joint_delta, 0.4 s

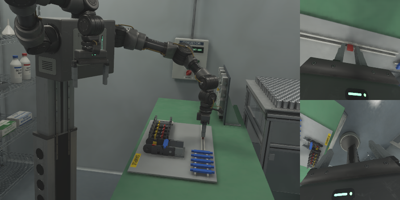R joints 131 41 -110 135 -74 27 -158, 390 -260 408, 1 0 -100, -33 -94 0, 110. L joints 75 47 -110 67 -57 2 -40, 532 475 43, 0 0 -100, 45 -89 0, 30. Torso joints 930. Base. Camera 1267 -1162 687, -54 80 -26, 82 57 6

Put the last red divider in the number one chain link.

R501500501501500501501500 L497501500501505496500500 B500500500
